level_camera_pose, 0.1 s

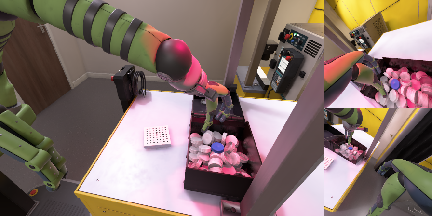R -213 190 129, 0 100 0, 98 0 -21, 118, tips 15 -28 141, 23 110 144, 6 110 144. L 140 322 358, 11 99 2, -83 11 -54, 51, tips 15 -7 146, 23 -74 144, 6 -74 144. Camera 468, -2 59 81, 100 4 0
R447547282500600500598500479118t500500500i500500500m500500500 L535581340511599502417511446051t500500500i500500500m500500500

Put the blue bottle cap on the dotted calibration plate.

L537589336512599502417511445051m500500499
